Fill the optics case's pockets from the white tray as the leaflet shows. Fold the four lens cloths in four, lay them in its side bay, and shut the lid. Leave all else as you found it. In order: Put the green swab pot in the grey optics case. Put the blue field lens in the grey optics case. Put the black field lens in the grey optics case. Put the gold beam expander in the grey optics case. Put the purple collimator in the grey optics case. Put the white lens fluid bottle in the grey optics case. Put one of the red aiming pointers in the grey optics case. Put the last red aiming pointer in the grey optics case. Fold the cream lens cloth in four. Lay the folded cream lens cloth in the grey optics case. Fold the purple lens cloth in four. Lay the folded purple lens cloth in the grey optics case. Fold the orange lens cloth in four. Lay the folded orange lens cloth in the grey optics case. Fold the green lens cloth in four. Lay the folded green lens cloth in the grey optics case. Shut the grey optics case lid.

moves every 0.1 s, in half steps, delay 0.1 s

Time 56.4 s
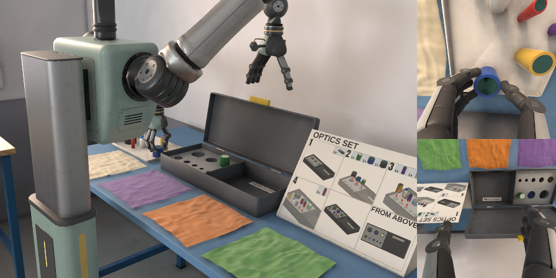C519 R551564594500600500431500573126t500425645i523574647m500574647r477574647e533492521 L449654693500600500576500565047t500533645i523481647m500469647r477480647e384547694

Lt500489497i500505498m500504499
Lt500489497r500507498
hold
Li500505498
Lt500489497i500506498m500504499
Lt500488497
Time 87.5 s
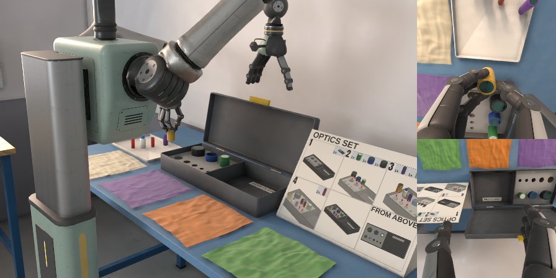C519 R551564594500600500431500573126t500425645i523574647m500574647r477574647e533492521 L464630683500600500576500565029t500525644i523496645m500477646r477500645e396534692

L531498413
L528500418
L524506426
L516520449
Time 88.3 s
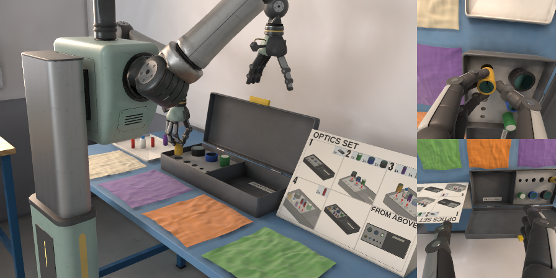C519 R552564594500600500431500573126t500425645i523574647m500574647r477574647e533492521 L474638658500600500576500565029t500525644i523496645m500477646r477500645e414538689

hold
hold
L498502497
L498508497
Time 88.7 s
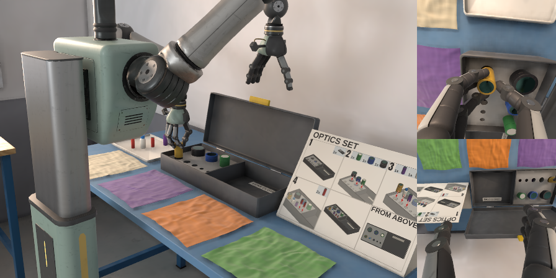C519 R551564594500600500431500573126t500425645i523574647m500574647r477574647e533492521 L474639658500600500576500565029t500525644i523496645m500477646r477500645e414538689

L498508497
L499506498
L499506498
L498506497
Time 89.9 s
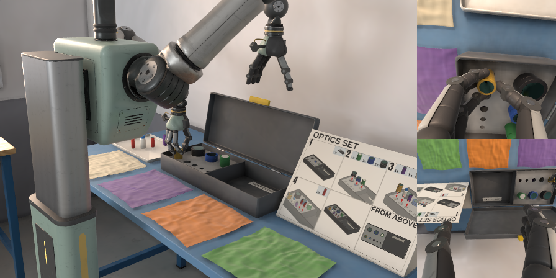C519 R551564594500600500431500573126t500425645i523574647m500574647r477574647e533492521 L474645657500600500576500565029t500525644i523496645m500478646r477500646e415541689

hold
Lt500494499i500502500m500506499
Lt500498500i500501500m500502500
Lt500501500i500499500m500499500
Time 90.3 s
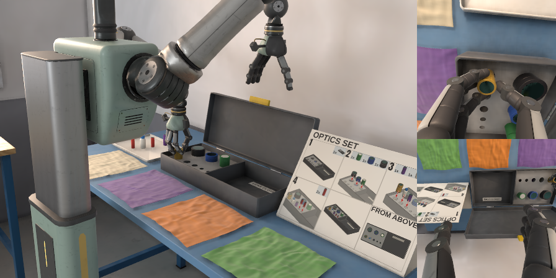C519 R551564594500600500431500573126t500425645i523574647m500574647r477574647e533492521 L473645657500600500576500565032t500526645i523496645m500477646r477501646e415541689

Lr500499500
Lt500501500i500498500m500499500r500498500
Li500498500m500499500r500497500
Lt500503500i500495501m500497500r500495501
Lt500508500i500488501m500493500r500488501
Lt500511500i500480501m500491500r500479501
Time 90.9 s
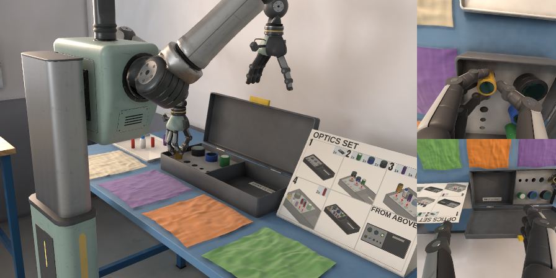C519 R551564594500600500431500573126t500425645i523574647m500574647r477574647e533492521 L473645657500600500576500565035t500528645i523494645m500475646r477499645e415541689

Lt500507500i500480500r500481499
Li500484500m500497500r500483500
Lt500500501i500492501m500501500r500488501
Lt500498500m500502500r500492501
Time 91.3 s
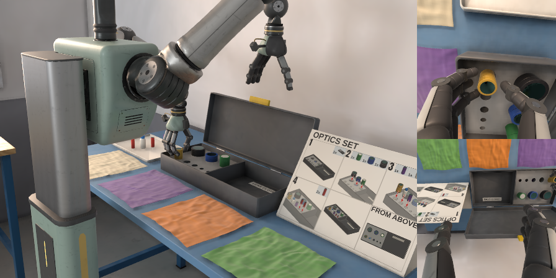C519 R551564594500600500431500573126t500425645i523574647m500574647r477574647e533492521 L473645657500600500576500565050t500535645i523473646m500467646r477477646e416541689

Lm500503500
Lt500497500m500503500
Lt500497500
Lt500497500
Lt500497500
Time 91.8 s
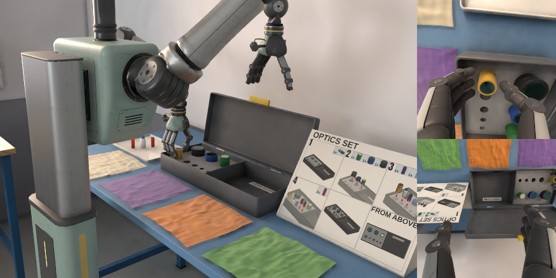C519 R551564594500600500431500573126t500425645i523574647m500574647r477574647e533492521 L473645657500600500576500565044t500532645i523471647m500471647r477472647e415541689

Lt500498500
L497500500
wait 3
L497486500
L497470500t500498500i500502500m500502500r500502500
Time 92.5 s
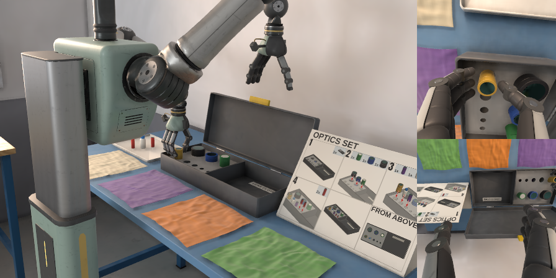C519 R551564594500600500431500573126t500425645i523574647m500574647r477574647e533492521 L473645658500600500576500565042t500530645i523471647m500471647r477472647e415541689

L498452501t500499500i500501500m500501500r500501500
L496442505t500496500i500502500m500502500r500502500
L490452526t500499500
L485468549t500499500m500501500
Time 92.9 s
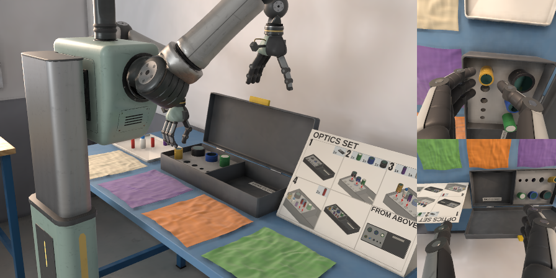C519 R551564594500600500431500573126t500425645i523574647m500574647r477574647e533492521 L472634660500600500576500565038t500528645i523473647m500473646r477473647e410535689

L480484569t500495499i500503500m500503500r500503500
L477494581t500499500i500501500m500501500r500501500e459494506
L475500585t500496500i500502500m500502500r500502500
L475500585t500501500i500501500r500499500
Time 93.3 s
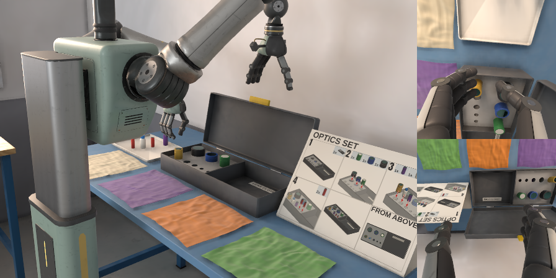C519 R551564594500600500431500573126t500425645i523574647m500574647r477574647e533492521 L468632677500600499576500565034t500526645i523475647m500474646r477475646e400534691

L474498584r500499500
L475498582r500499500
L475498582
L476498584i500499500m500499500
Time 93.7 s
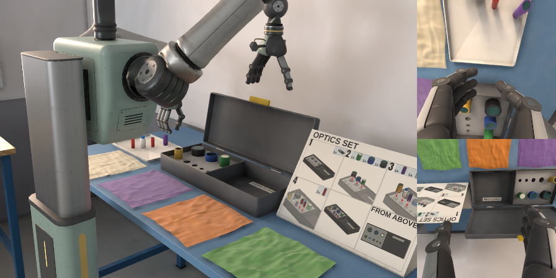C519 R551564594500600500431500573126t500425645i523574647m500574647r477574647e533492521 L463632696500600499576500565034t500527645i523475647m500475646r477474647e393536692

L477498581e497498500
L475500582501500502500
L476498584
L477500581
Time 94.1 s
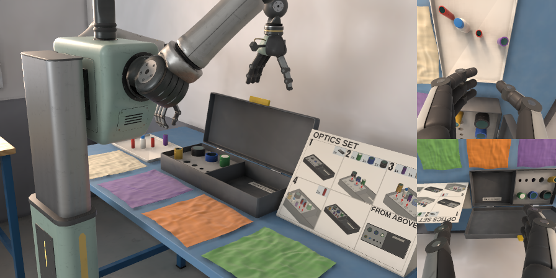C519 R551564594500600500431500573126t500425645i523574647m500574647r477574647e533492521 L458632713500600499576501565035t500527645i523475647m500475646r477474647e392535692

L477502578
L480508569
L484526545
L492542519
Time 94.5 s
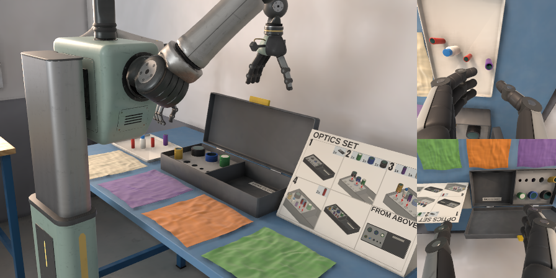C519 R551564594500600500431500573126t500425645i523574647m500574647r477574647e533492521 L454634729500600499576500565035t500527645i523475647m500475646r477474647e394537692

L496540505
L500528500
L500514497
hold
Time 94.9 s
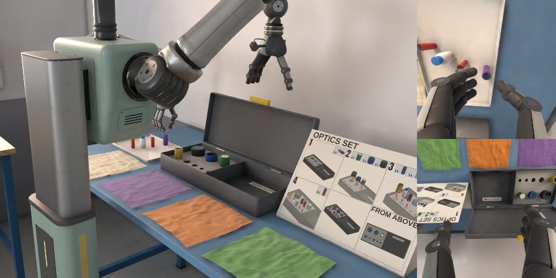C519 R551564594500600500431500573126t500425645i523574647m500574647r477574647e533492521 L454642731500600500576500565035t500527645i523475647m500475646r477474647e396542693

hold
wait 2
L498498497
L498504497
L498514497t500496500i500502500m500502500r500502500
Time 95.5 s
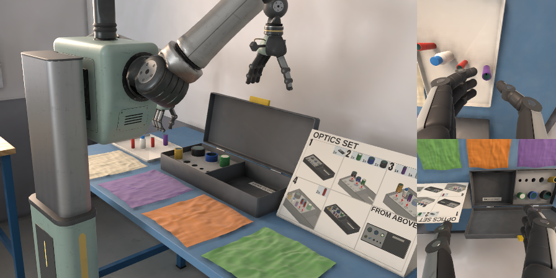C519 R551564594500600500431500573126t500425645i523574647m500574647r477574647e533492521 L454643731500600500576500565035t500527645i523475647m500475646r477474647e396542693

L500526497t500499500i500501500m500501500r500501500
L500536497t500498500i500501500r500501500e510530503
L500536497t500500501m500501500r500501500
L496528498
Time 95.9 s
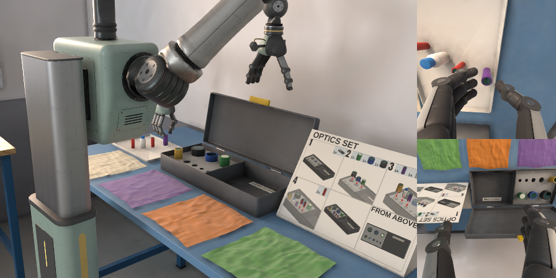C519 R551564594500600500431500573126t500425645i523574647m500574647r477574647e533492521 L454649731500600500576500565032t500525645i523476647m500476646r477475646e397546693

L498516497
hold
L500498497
hold
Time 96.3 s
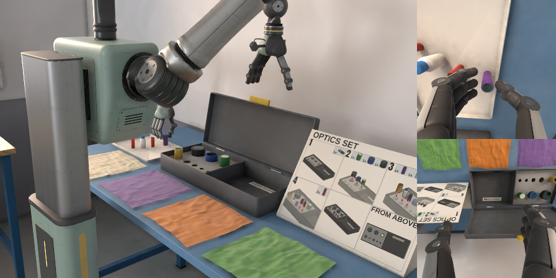C519 R551564594500600500431500573126t500425645i523574647m500574647r477574647e533492521 L453652731500600500576500565031t500525645i523476647m500476646r477476646e397548694

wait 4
L500496497
hold
hold
hold
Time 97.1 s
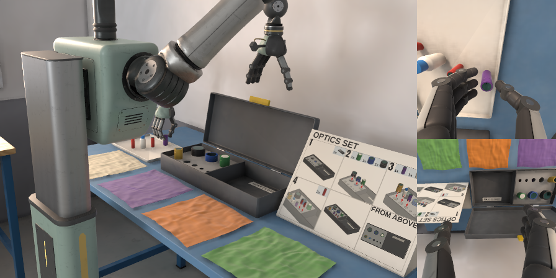C519 R551564594500600500431500573126t500425645i523574647m500574647r477574647e533492521 L454652731500600500576500565031t500525645i523476647m500476646r477476646e397548694

Lt500495499i500503500m500503500r500503500
Lt500494499i500505500m500504500r500505500
Lt500494499i500505500m500504500
Lt500495500i500505500m500504500r500505500
Lt500496500i500505500m500504500r500505500
Lt500497500i500505500m500504500
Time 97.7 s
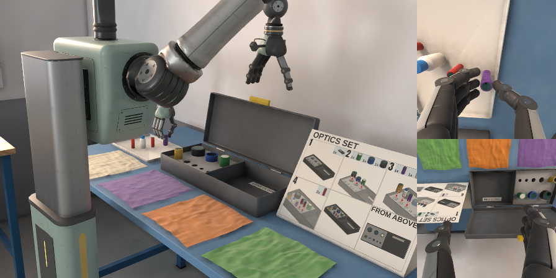C519 R551564594500600500431500573126t500425645i523574647m500574647r477574647e533492521 L454652731500600500576500565021t500519645i523481647m500481646r477482646e397548694

Lt500499500i500500499m500501500r500500499
Lt500495498i500501499m500502499r500500499
Lt500492497i500502499m500504498r500502499
Lt500491496m500505498
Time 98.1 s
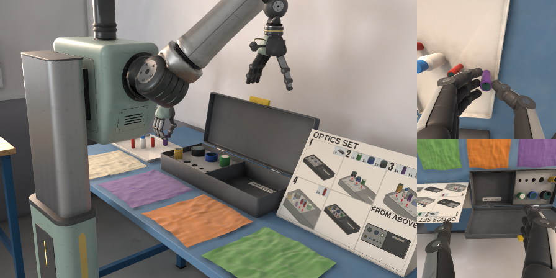C519 R551564594500600500431500573126t500425645i523574647m500574647r477574647e533492521 L454652731500600500576500565019t500518645i523484646m500481647r477484646e397548694

Lt500492497i500503499m500507498r500503499
Lt500494498m500508498
Lr500502500
Lm500509497
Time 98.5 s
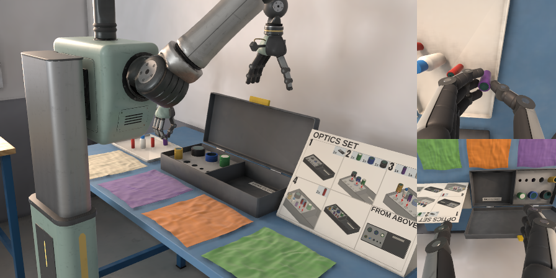C519 R551564594500600500431500573126t500425645i523574647m500574647r477574647e533492521 L454652731500600500576500565017t500515644i523487645m500480647r477487645e397548694

hold
Li500501500m500510497
hold
L498492497
L498480497
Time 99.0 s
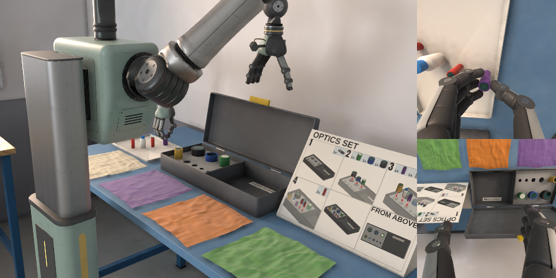C519 R551564594500600500431500573126t500425645i523574647m500574647r477574647e533492521 L454652731500600500576500565017t500515644i523488645m500480647r477488645e397548694

L500462497
L500446497
L500430497
L501418494
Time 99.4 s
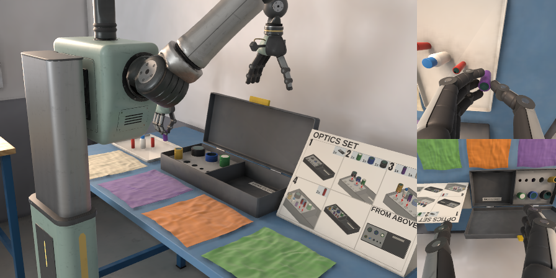C519 R551564594500600500431500573126t500425645i523574647m500574647r477574647e533492521 L454643731500600500576500565017t500515644i523488645m500480647r477488645e395543693

L508426478
L516450455
L524474433500500503500
L532490420498500504500
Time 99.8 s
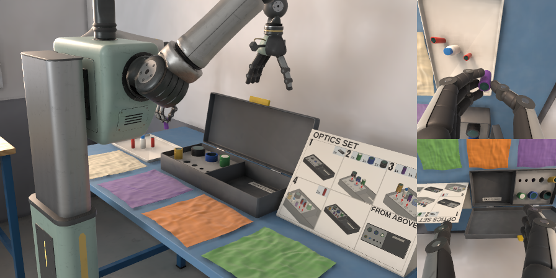C519 R551564594500600500431500573126t500425645i523574647m500574647r477574647e533492521 L456630724500600500576500565017t500515644i523488645m500480647r477488645e393537692

L537498413e523492497
L536498412498500501500e528478494
L536496412498500501500e537476492
L533496412497500502500
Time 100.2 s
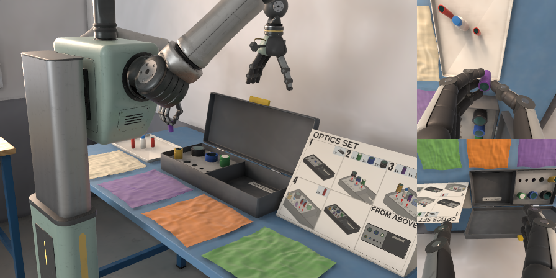C519 R551564594500600500431500573126t500425645i523574647m500574647r477574647e533492521 L464629706498600499576502565017t500515644i523488645m500480647r477488645e398534691

L533498412
L534500413498500501500
L536498412497500502500e551488488
L536498412e555476483
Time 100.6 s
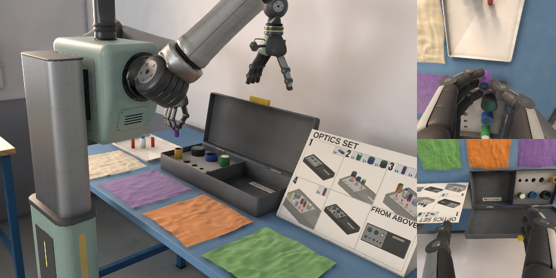C519 R551564594500600500431500573126t500425645i523574647m500574647r477574647e533492521 L472630686496600498576504565017t500515644i523488645m500480647r477488645e406532690

L536496412498500501500e557484482
L533498412497500502500e558500483
L534498413e561504481
L534498413498500501500e561502478
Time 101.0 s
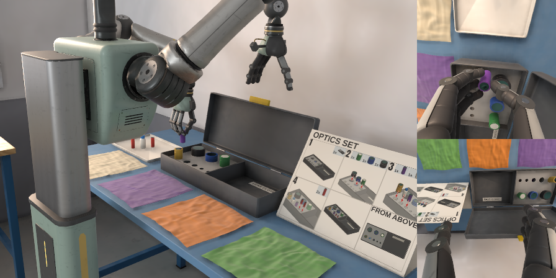C519 R551564594500600500431500573126t500425645i523574647m500574647r477574647e533492521 L478629670494600497576506565017t500515644i523488645m500480647r477488645e415530687

L534498413498500501500e562504475
L534498413498500501500e562506472
L530502418497500502500e559508472
L527508426e553512474
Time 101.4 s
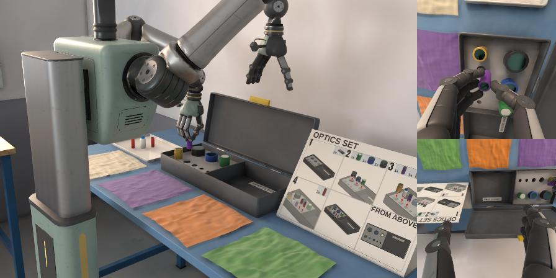C519 R552564594500600500431500573126t500425645i523574647m500574647r477574647e533492521 L487630648493600496576508565017t500515644i523488645m500480647r477488645e432531680

L520518447e541518481
L509536473e529524488
L501542492
L496534498t500495499m500511497
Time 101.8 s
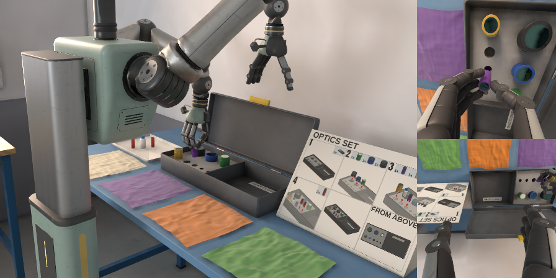C519 R552564594500600500431500573126t500425645i523574647m500574647r477574647e533492521 L491636639492600495575509565017t500515644i523488645m500480647r477488645e439535677

L497518500
L497506500
hold
hold
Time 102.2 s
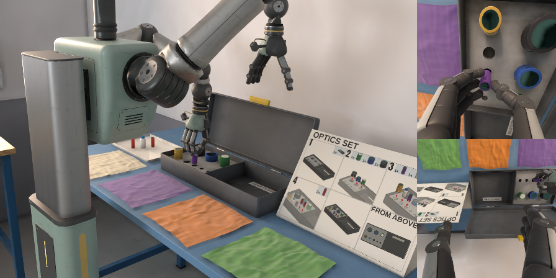C519 R552564594500600500431500573126t500425645i523574647m500574647r477574647e533492521 L491639639492600495575509565017t500516644i523488645m500481647r477488645e439537677

hold
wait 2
L497498502
hold
hold
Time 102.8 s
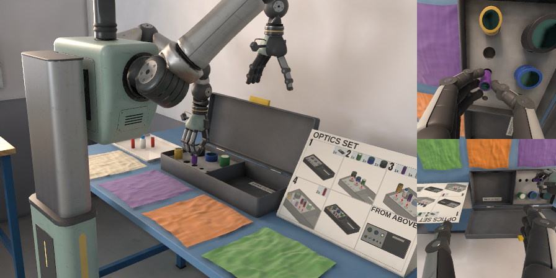C519 R552564594500600500431500573126t500425645i523574647m500574647r477574647e533492521 L491639639492600495576509565017t500516645i523488645m500481647r477488645e439537677

hold
L496502498502500499500r500501500
L496506498504500495500
L496506498
L497504500
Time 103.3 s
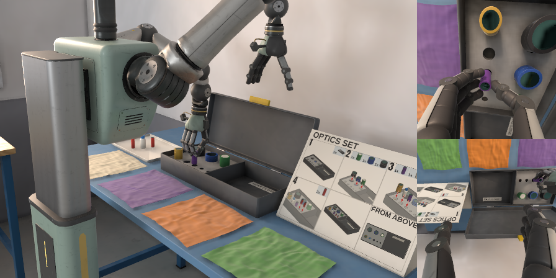C519 R552564594500600500431500573126t500425645i523574647m500574647r477574647e533492521 L491640639494600496576507565017t500516645i523488645m500481647r477488645e439538677

L499504498
L499506498
L497506500
L497506500
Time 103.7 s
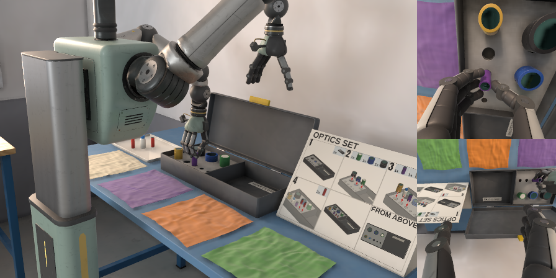C519 R552564594500600500431500573126t500425645i523574647m500574647r477574647e533492521 L491642639494600496576507565017t500516645i523488645m500481647r477489645e439539677

L497508500
L497510500t500495499m500509497
L497510500
L497508500
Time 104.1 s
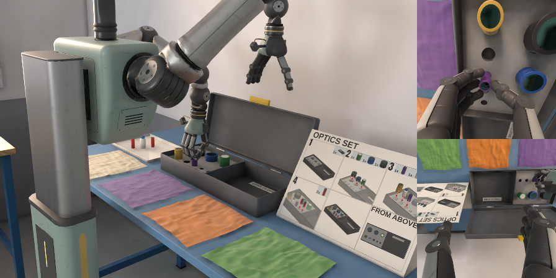C519 R552564594500600500431500573126t500425645i523574647m500574647r477574647e533492521 L491644639494600496576507565017t500516645i523488645m500481647r477489645e439540677

L497508500
L497506500m500508497r500499500
L497502500t500496499i500500501m500507498
hold
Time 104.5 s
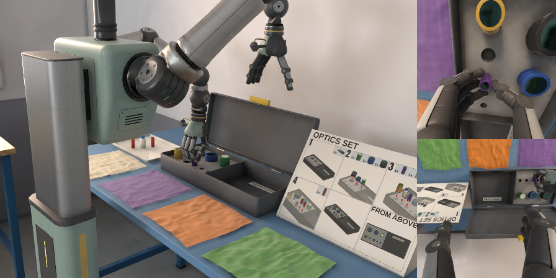C519 R552564594500600500431500573126t500425645i523574647m500574647r477574647e533492521 L491646639494600496576507565018t500516645i523488645m500481647r477488645e440541677

Li500499501
Lr500499501
L497500500t500498499m500505499
Lt500499500m500502500r500500501
Lt500501500m500499500r500501499
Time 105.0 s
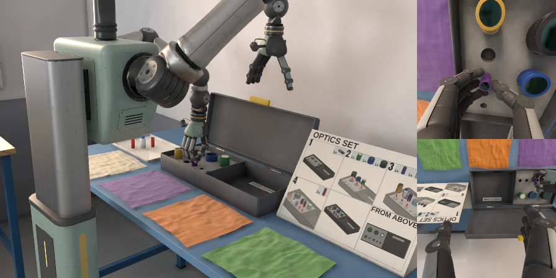C519 R552564594500600500431500573126t500425645i523574647m500574647r477574647e533492521 L491646639494600496576507565018t500517645i523487646m500481647r477487646e440541677

Lr500500499
Lt500501500i500499500r500499499
Lt500502500i500498500m500499500r500498500
Lt500504500i500496500m500497500r500496500
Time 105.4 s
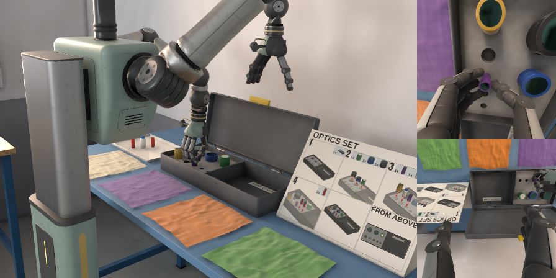C519 R552564594500600500431500573126t500425645i523574647m500574647r477574647e533492521 L491646639494600496576507565021t500518645i523486646m500479647r477487645e440541677

Lt500507499i500492500m500494499r500492500
Lt500506500r500492501
Lt500504500i500494501m500498500
Lt500502500r500496501
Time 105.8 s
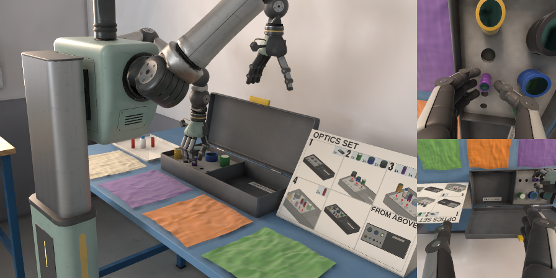C519 R552564594500600500431500573126t500425645i523574647m500574647r477574647e533492521 L491646639494600496576507565032t500524645i523479646m500474646r477479646e440541677

Lm500502501
Li500499500m500502500
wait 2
L499486498
L497470500t500502500i500498500m500499500r500498501
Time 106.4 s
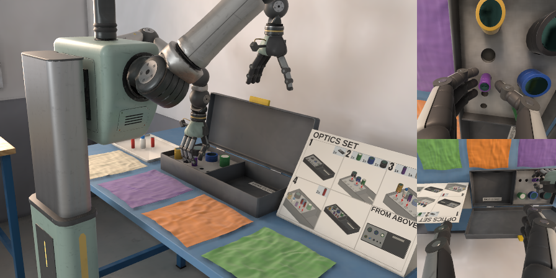C519 R552564594500600500431500573126t500425645i523574647m500574647r477574647e533492521 L491645639494600496576507565031t500525645i523477647m500476647r477477646e439541677

L497450502t500504500i500496500m500497500r500496500
L492440506500498500500r500496500
L478448524501490502500
L461466545501482502500
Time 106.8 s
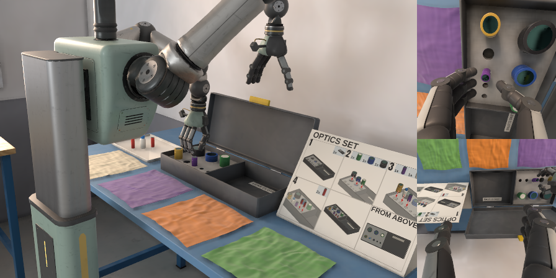C519 R552564594500600500431500573126t500425645i523574647m500574647r477574647e533492521 L490635640495600496575506566036t500528645i523474647m500474647r477474646e437536678

L449484562502476499500e434488533
L444496571502472499500e426494535
L439500575502470499500
L439498572502470499500
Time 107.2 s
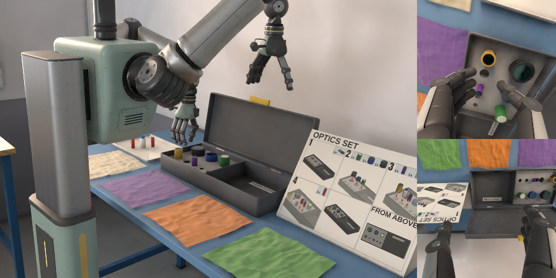C519 R551564594500600500431500573126t500425645i523574647m500574647r477574647e533492521 L479632654496600496561505579038t500529645i523473647m500473647r477473647e423533685

L439498572503470500500
L441498571503470500500
L442498572503470500500e425504515
L441500574503470500500e427504511
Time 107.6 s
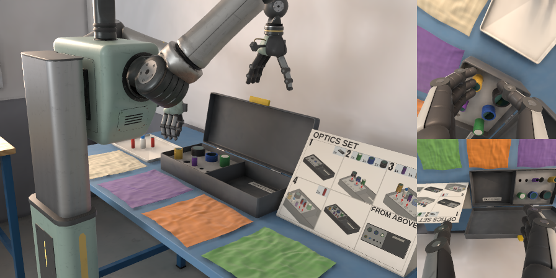C519 R551564594500600500431500573126t500425645i523574647m500574647r477574647e533492521 L467632670497600497541504591038t500529645i523473647m500473647r477473647e405534691

L441500574502470499500e431506505
L441498574502472499500
L442498572503472500500
L442498572503470500500
